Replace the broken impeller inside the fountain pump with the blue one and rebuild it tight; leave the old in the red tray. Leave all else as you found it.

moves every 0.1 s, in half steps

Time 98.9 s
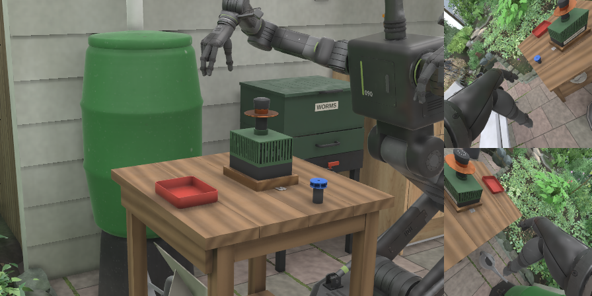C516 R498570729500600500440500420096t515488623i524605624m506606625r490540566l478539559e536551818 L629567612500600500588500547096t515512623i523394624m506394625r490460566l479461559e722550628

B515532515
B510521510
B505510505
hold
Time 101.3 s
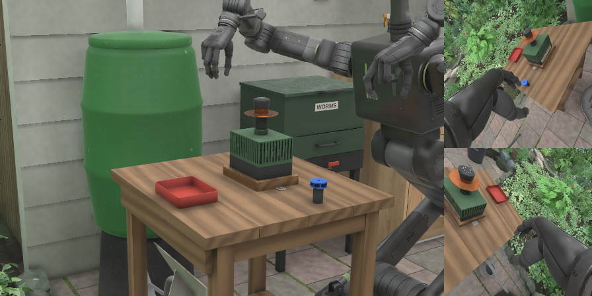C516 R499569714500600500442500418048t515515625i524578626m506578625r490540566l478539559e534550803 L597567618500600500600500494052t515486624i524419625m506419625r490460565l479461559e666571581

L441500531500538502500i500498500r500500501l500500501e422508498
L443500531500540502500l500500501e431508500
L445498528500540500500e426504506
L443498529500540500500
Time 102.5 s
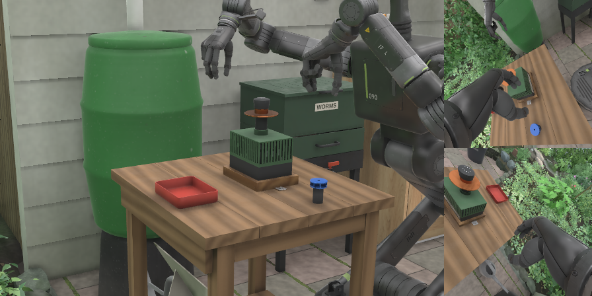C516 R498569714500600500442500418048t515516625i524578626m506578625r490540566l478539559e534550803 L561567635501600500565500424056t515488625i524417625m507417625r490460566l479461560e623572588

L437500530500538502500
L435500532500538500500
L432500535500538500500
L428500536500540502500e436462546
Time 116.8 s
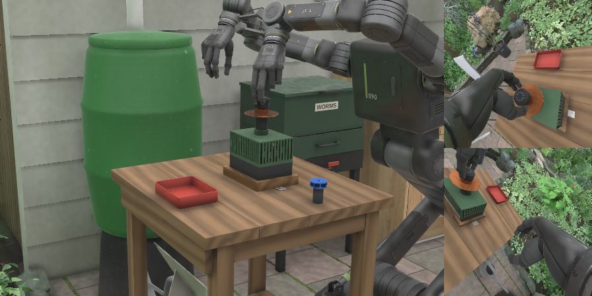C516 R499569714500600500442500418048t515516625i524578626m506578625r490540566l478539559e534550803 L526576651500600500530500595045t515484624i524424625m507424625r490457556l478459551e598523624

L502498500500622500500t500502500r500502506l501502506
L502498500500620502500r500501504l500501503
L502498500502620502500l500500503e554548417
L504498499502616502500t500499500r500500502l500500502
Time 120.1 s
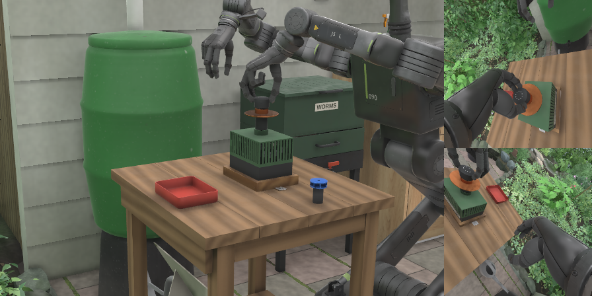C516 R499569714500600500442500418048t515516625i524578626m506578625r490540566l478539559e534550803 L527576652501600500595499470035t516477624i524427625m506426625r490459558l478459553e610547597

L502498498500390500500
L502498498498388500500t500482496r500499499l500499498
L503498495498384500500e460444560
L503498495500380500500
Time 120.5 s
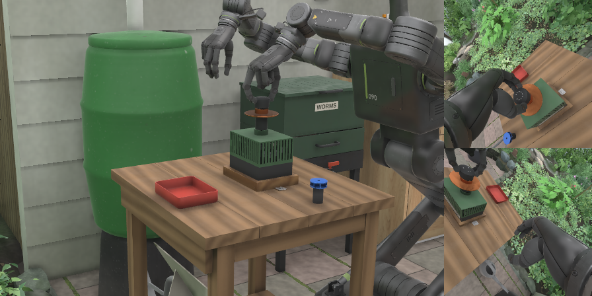C516 R499569714500600500442500418048t515516625i524578626m506578625r490540566l478539559e534550803 L526576652500600500589500545035t516478624i524427625m506427625r490458557l478458551e607535605

L503498495500378500500i498510498m500509497r499499499e443456586
L503498495500380498500
L503498497498378498500e447460607
L505498497498384498500e457454615
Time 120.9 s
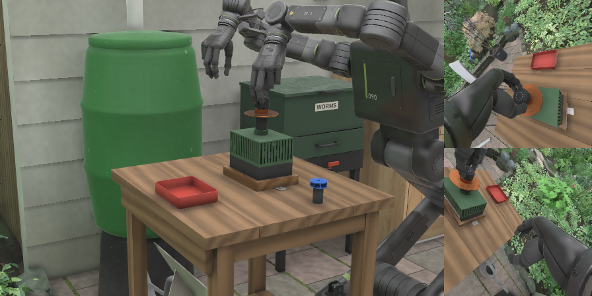C516 R499569714500600500442500418048t515516625i524578626m506578625r490540566l478539559e534550803 L526576652500600500528500596036t516479624i524428625m506428625r490458556l478458551e596528622

L505496497498396500500
L505498495500414500500
L505498495500434500500
L505498497500456500500t500480495i499507499m500507498r500499500e484506538
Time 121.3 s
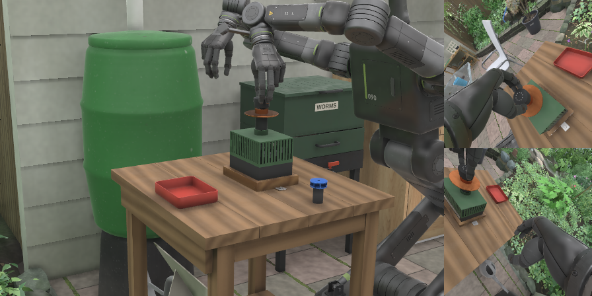C516 R499569714500600500442500418048t515516625i524578626m506578625r490540566l478539559e534550803 L526576652500600500475500597036t515480625i524429625m506429625r490458556l478458551e589526637

L505498497500478500500
hold
hold
hold
L504498499500500500500
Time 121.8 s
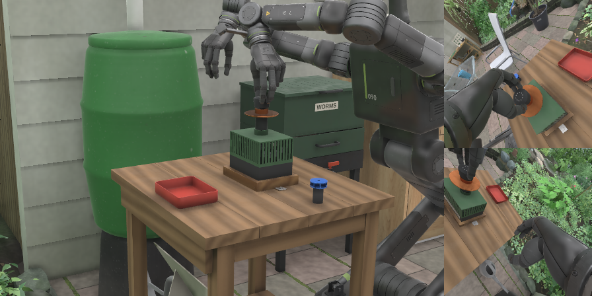C516 R499569714500600500442500418048t515516625i524578626m506578625r490540566l478539559e534550803 L526576652499600499469500595036t514480624i524429625m507429625r490457556l478458551e588526639

hold
Lt502478495
hold
Lt501486497i499504499m500504499
L505498497502502500500t500497500i500501500m500501500
L505498497502508498500t500501500i500499500m500499500
L505498497502522498500t500501500i500498500m500498500e502508481
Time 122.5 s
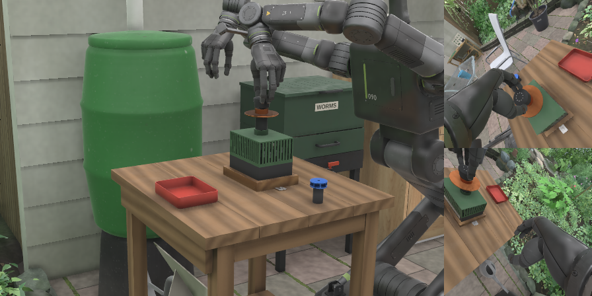C516 R499569714500600500442500418048t515516625i524578626m506578625r490540566l478539559e534550803 L526576651500600499470501595039t515482625i524429625m507428625r490457556l478458551e589526639

L504500499502540498500t499500500i500497500m500497500
L504500499504562499500t499501500i500497500m500497500
L504500501502582500500t499504499i500493500m500494500r500501502l500501501e538476447
L504498501502602500500r500500504l501502505
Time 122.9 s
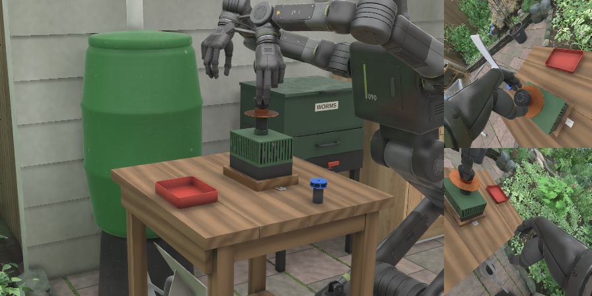C516 R499569714500600500442500418048t515516625i524578626m506578625r490540566l478539559e534550803 L526576651500600500508500600046t515485625i524424625m507424625r490457556l478458551e593524631

L504498501502612500500m500496500r500501504l500501504
L502498500502620500500l501502504
L502498500502618500500t500499500r500503504l501501504
L502498500502618500500r500502504l501501504
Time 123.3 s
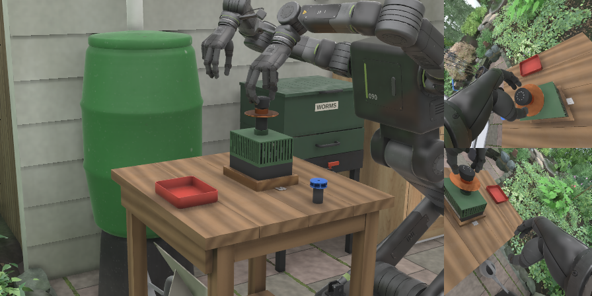C516 R499569714500600500442500418048t515516625i524578626m506578625r490540566l478539559e534550803 L527576651501600500569500572053t514488624i524420625m507420625r490458561l478461556e604526613

L502498502502620502500r500501504e552550419
L502498500502616502500
L504498499502610502500r500500502
L502498500502606500500
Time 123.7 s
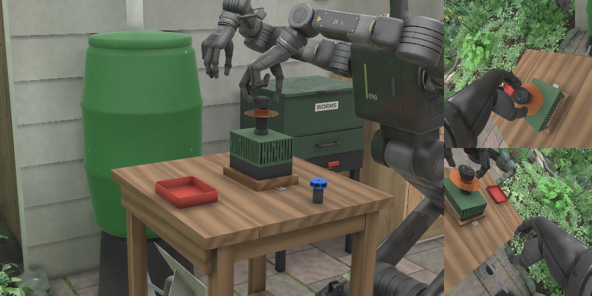C516 R499569714500600500442500418048t515516625i524578626m506578625r490540566l478539559e534550803 L527576651501600499600499500052t514487624i524420625m507420625r490460565l479461559e612537600

L502498500502604500500
L500498500502608500500e464584502
L502498500502612502500
L502500500502608502500
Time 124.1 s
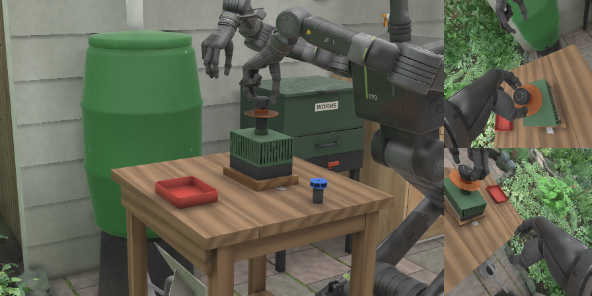C516 R499569714500600500442500418048t515516625i524578626m506578625r490540566l478539559e534550803 L527576651501600500568499427052t514487624i524420625m507420625r490460566l479461559e607551599

L504498499500598502500
L504498499498580502500
L504498499498562500500
L502498500500540500500
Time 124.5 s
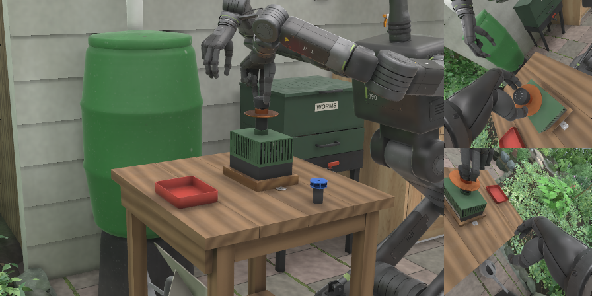C516 R499569714500600500442500418048t515516625i524578626m506578625r490540566l478539559e534550803 L527576651500600500518500402052t514487624i524420625m507420625r490460566l479461559e597555608

hold
hold
hold
Lt501497500i500503500m500503500
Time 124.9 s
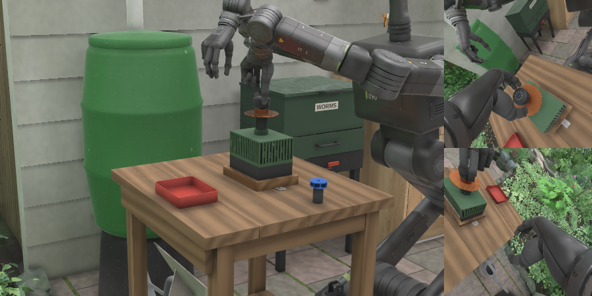C516 R499569714500600500442500418048t515516625i524578626m506578625r490540566l478539559e534550803 L526576651500600500510500401052t514487624i524420625m507420625r490460566l479461559e595555610

L502496502t501491500i500509500m500509500
L502498502498498500500t500498500i500501500m500501500
L502498502498496500500t500492499i499503499m499503499r500500499
L504498499500484500500t501485498i499507499m499507498r500500497l500500498
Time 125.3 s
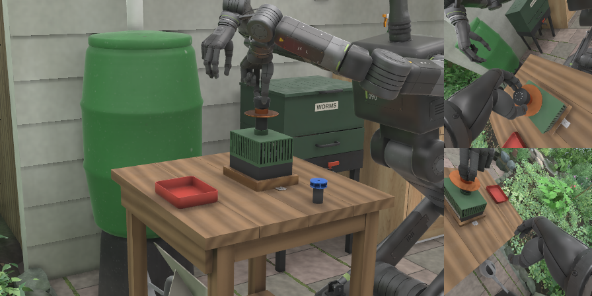C516 R499569714500600500442500418048t515516625i524578626m506578625r490540566l478539559e534550803 L526576652500600499512499401042t515481624i524425625m506424625r490460566l479461559e595554610

L504496499500466502500t502480496i499511498m499510497l501500497
L504496499500444502500m500508498r500500497e538496459
L504498499500424500500t502481496i499510499m500509498r500500497l501499497
L502498500500406500500r500500497
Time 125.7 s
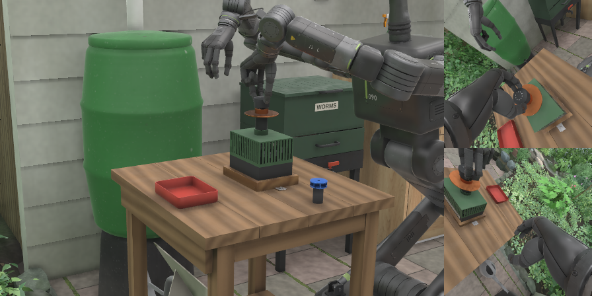C516 R499569714500600500442500418048t515516625i524578626m506578625r490540566l478539559e534550803 L526576652500600499544499410036t515478624i524427625m506426625r490460562l479461556e602554603

L502498500500396502500i499510498m500510498r500500497l500500498e553468462
L502498500500392502500r500499497l500500498
L504498499502392500500
L502498500502390500500
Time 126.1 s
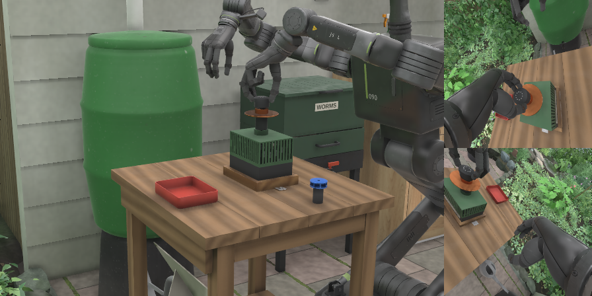C516 R499569714500600500442500418048t515516625i524578626m506578625r490540566l478539559e534550803 L526576652500600499592500462036t515478624i524427625m506427625r490460559l479460553e610546598

L502498500500390500500r500499498l500499499e493436526
L502498500500388500500
L502498498500382500500
L502498498500382500500m500509497r499499499l500499499e450450574
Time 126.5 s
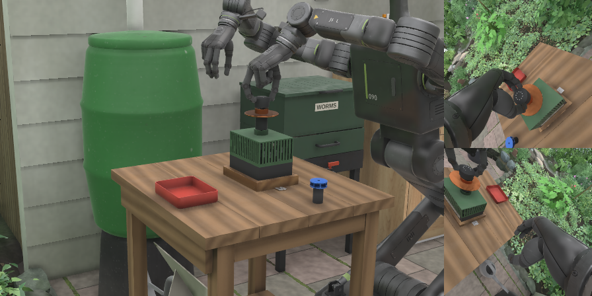C516 R499569714500600500442500418048t515516625i524578626m506578625r490540566l478539559e534550803 L526576652501600500593499536036t515478624i524427625m506427625r490459557l478459552e607534605

L503498497500380500500
L503498497498378500500
L503500497498378500500e443466608
L503498497498386500500e458458611
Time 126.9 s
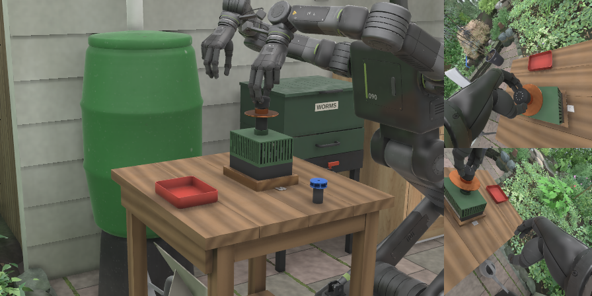C516 R499569714500600500442500418048t515516625i524578626m506578625r490540566l478539559e534550803 L526576652501600500537500593036t516479624i524428625m507428625r490458556l478459551e595527623

L503498497498398502500
L503498497500416502500
L503498497500436500500
L503498497500458500500e482504541
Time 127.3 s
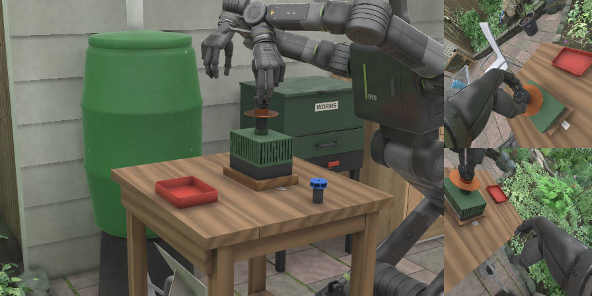C516 R499569714500600500442500418048t515516625i524578626m506578625r490540566l478539559e533550803 L526576652500600500478500597036t515479624i524428625m507428625r490458556l478459551e589527637

L503498497500480500500
hold
hold
hold
L504498499500500500500
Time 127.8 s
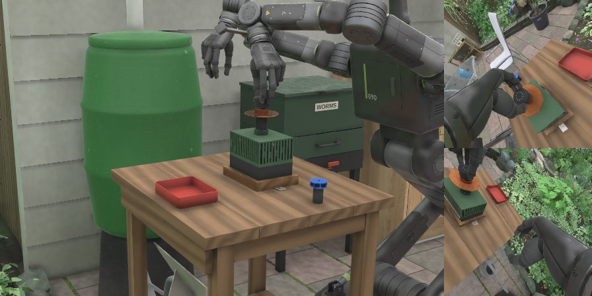C516 R499569714500600500442500418048t515516625i524578626m506578625r490540566l478539559e534550803 L526576652500600500469500595036t515479624i524428625m507428625r490458556l478459551e588526640

hold
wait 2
L503498497t501487497i499505499m500505499
L503498497500506500500t500497500i500501500m500501500
L505498497500520500500t500501500i500499500m500499500e503504483
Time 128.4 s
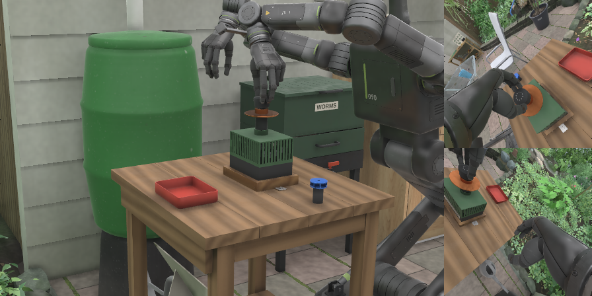C516 R499569714500600500442500418048t515516625i524578626m506578625r490540566l478539559e534550803 L526576652500600500468500595036t515479624i524428625m507427625r490458556l478459551e588526640

L503498497500536500500t500501500i500498500m500498500e509506467
L503500497500558500500t499501500i500498500m500498500
L502500500500578500500t499501500i500497500m500497500e537476451
L504498499502598500500t499506500i500494500m500494500r500501502l500501501
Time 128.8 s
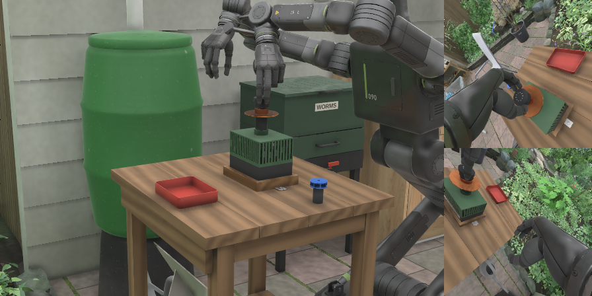C516 R499569714500600500442500418048t515516625i524578626m506578625r490540566l478539559e534550803 L526576651500600500504500600043t516483625i524425625m507425625r490458556l478459551e592525632

L504496501502610500500l500501504
L504496499502618500500r500501506l500501503
L502498500500620502500t500500499r500501504l501501505
L502498500500618502500t500499500l501501504
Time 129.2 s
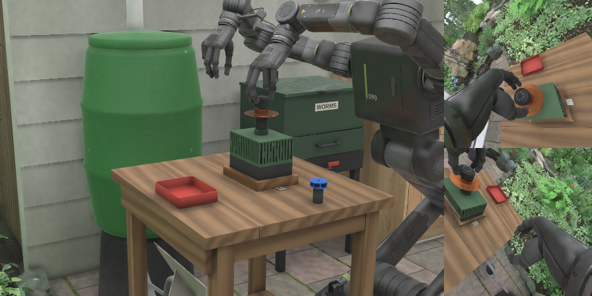C516 R499569714500600500442500418048t515516625i524578626m506578625r490540566l478539559e534550803 L526576652501600500574500567052t515487624i524420625m507420625r490460562l478460555e604525614

L502498500500618500500r500500502l501501504e550548420
L504498499500618500500r500500502
L504498499502614500500r500500502
L502498500502608500500r500500502e511564463
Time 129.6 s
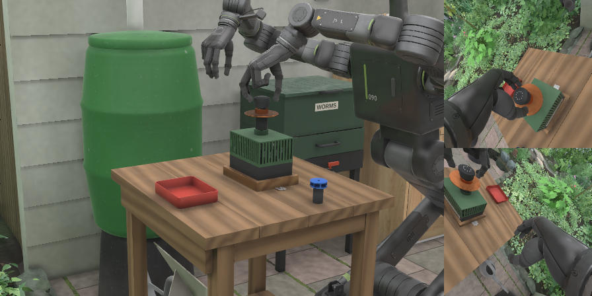C516 R499569714500600500442500418048t515516625i524578626m506578625r490540566l478539559e534551803 L527576652500600499600500505052t515487625i524420625m507420625r490460564l479461559e612536600

L500498498502606500500r500500502
L500498500502606502500e469582496
L502500500502610500500
L504500499500610500500
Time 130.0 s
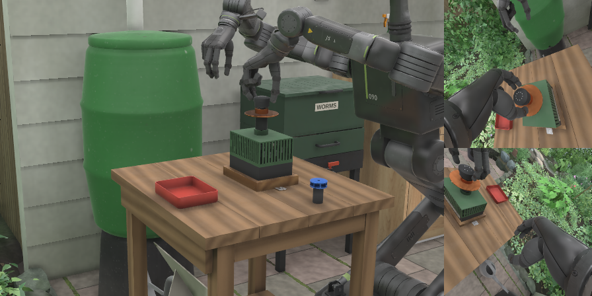C516 R499569714500600500442500418048t515516625i524578626m506578625r490540566l478539559e534550803 L526576652501600500571499430052t515487625i524420625m507420625r490460566l479461559e607550599

L504496499500602502500
L504498501500586502500
L504498499500564500500
L502498500500542500500
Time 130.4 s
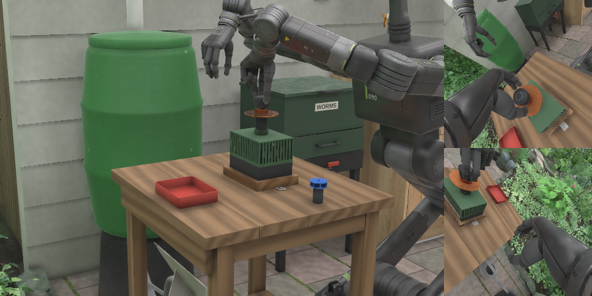C516 R499569714500600500442500418048t515516625i524578626m506578625r490540566l478539559e534550803 L526576652500600500524500403052t515487625i524420625m507420625r490460566l479461559e597554608

L502498500500520500500
hold
hold
hold
L503498497t500498500i500502500m500502500
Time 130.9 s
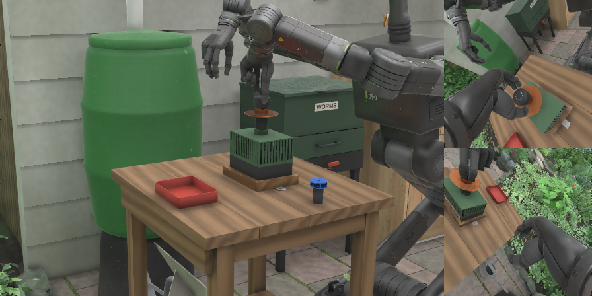C516 R499569714500600500442500418048t515516625i524578626m506578625r490540566l478539559e534550803 L526576652500600500511500401052t515487625i524420625m507420625r490460566l479461559e595554610

Lt500492500i500508500m500508500
Lt500496499i500504500m500505500
L504498499500496500500t500493499i499503500r500500499
L504498499500484500500t501488498i499505499m499505499r500500497l500499498
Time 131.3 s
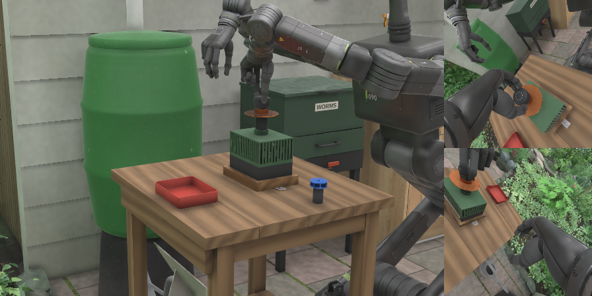C516 R499569714500600500442500418048t515516625i524578626m506578625r490540566l478539559e534550803 L526576652500600500512500401040t515481624i524425625m507425625r490460566l479461559e595554610

L504498499500466500500t501482496i499509498m499508497l501500497
L504498499500444502500t502483496m500508497r500500497l501499497e540496459
L504498499500424502500t502482496i499510499m500510498r500500497l501499498
L504498499498408500500r500500497l501500498
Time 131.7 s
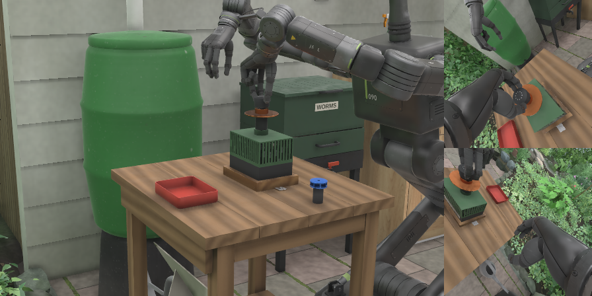C516 R499569714500600500442500418048t515516625i524578626m506578625r490540566l478539559e534550803 L527576652500600500544500410036t515477624i524427625m506426625r490460562l479460556e602553602

L502498500500396500500i499510498r500500497l500500498
L502498498500392500500m500510497l500500498
L502498498500390502500r500499497l500500498e531446491
L502498498500390500500
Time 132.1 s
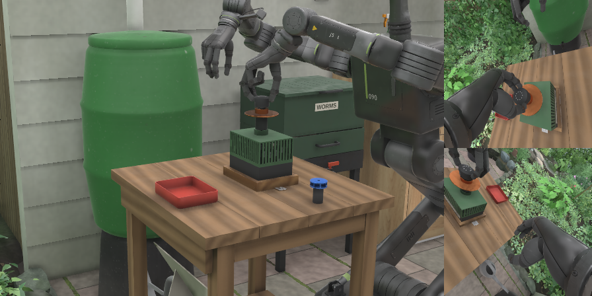C516 R499569714500600500442500418048t515516625i524578626m506578625r490540566l478539559e534550803 L527576652500600499592499462035t515477624i524427625m507427625r490460559l479460553e610546598

L503498497500390500500l500499498
L502498498500388500500e475442544
L502498498500384502500r500499499
L503498497500382502500e452446574
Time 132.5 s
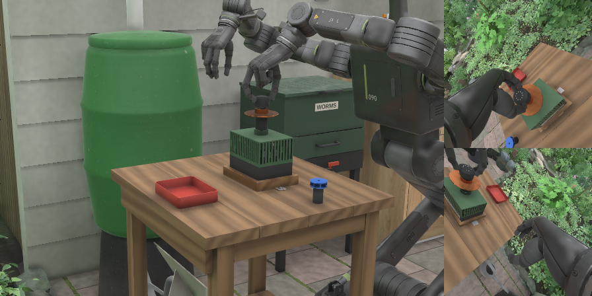C516 R499569714500600500442500418048t515516625i524578626m506578625r490540566l478539559e533551803 L526576652500600500593500536035t516478624i524427625m507427625r490459557l478459551e607535605

L503498497500380500500
L503498495500378500500m499508498r499498499l500499499
L503500497500378498500e443468606
L503498495500382500500e453466608
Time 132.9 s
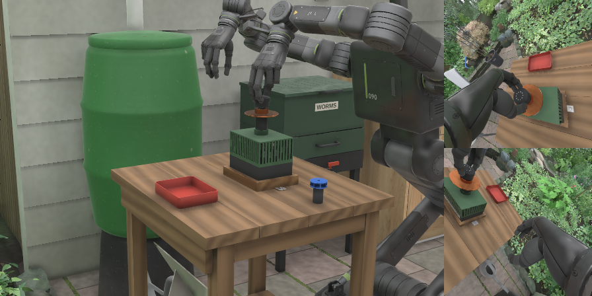C516 R499569714500600500442500418048t515516625i524578626m506578625r490540566l478539559e534550803 L526575652500600500537500593035t516478624i524428625m506428625r490457556l478458551e596527622

L503498497498396500500
L505498497500414500500
L505498497500436500500e472510553
L505498497502458500500e486496542
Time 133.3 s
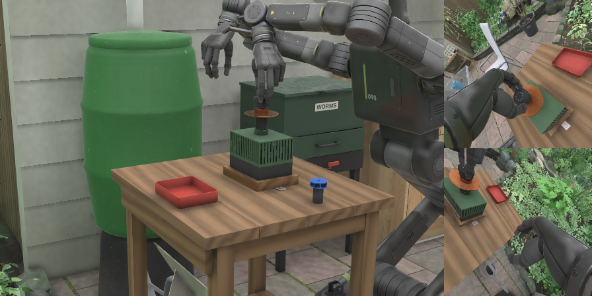C516 R498569714500600500442500418048t515516625i524578626m506578625r490540566l478539559e534550803 L526575652500600500483500598035t516479624i524429625m506428625r489457556l478458550e589527637

L505498497500478500500
hold
hold
L504498499500500500500
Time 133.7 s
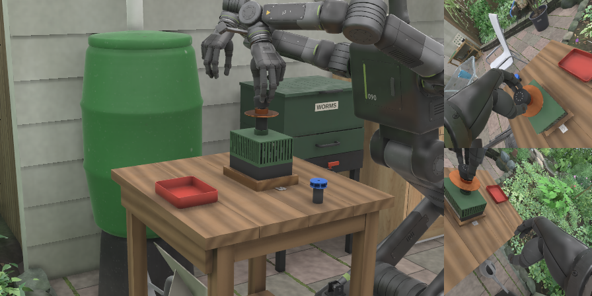C516 R499569714500600500442500418048t515516625i524578626m506578625r490540566l478539559e534550803 L526575652499600499469501595035t515479624i524429625m506429625r489457556l478458550e589526640

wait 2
Lt500480495i498507499m500506498
Lt500481496i498506499m500505498
L505498497502502500500t500492498i500503499m500502499
Lt501500500i501500500m500501500
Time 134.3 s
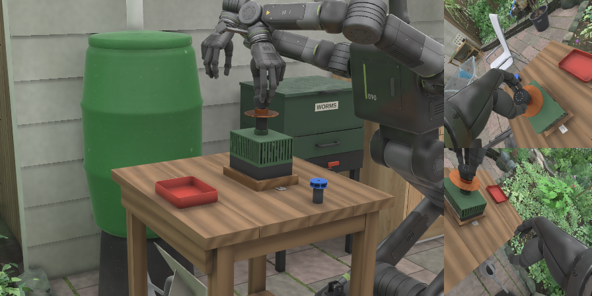C516 R499569714500600500442500418048t515516625i524578626m506578625r490540566l478539559e534550803 L526575652499600499469501595037t515481624i524429625m506428625r489457556l478458550e589526640

L505500497503514497500t500501500i501499500m500499500
L504500499503530497500t500501500i500498500m500498500e503508477
L502500500502552500500t499500500i500497500m500497500
L502500502502572500500t499502500i500496500m500496500e529484453
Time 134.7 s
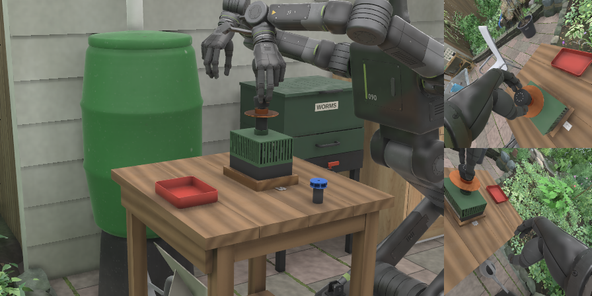C516 R499569714500600500442500418048t515516625i524578626m506578625r490540566l478539559e534550803 L526575651500600499492501600043t516484624i524426625m506426625r489457556l478458550e590526635

L504498501502592500500t499504500i500494500m500493500r500502504l501502504
L504498501502610500500i499495500r500501504l500501503e555482423
L504500499502618500500i499496500r500502506l501502505
L502498500500620500500r500500504
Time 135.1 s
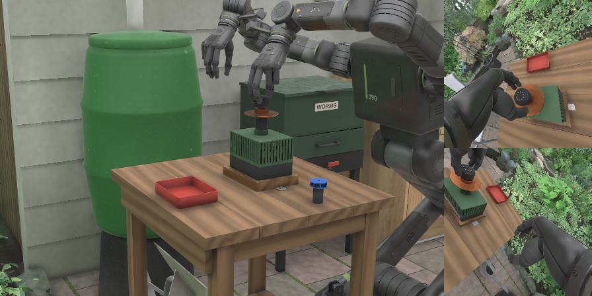C516 R499569714500600500442500418048t515516625i524578626m506578625r490540566l478539559e534550803 L527576651501600499561500579052t515487624i524420625m506420625r490459561l478460555e600522621

L502498500502620500500t500499500r500499503l500500502
L502498502502620500500t500499500r500500502l500500502
L504498499502618502500r500500502l501501502
L504498499502614502500l501501503e532562440
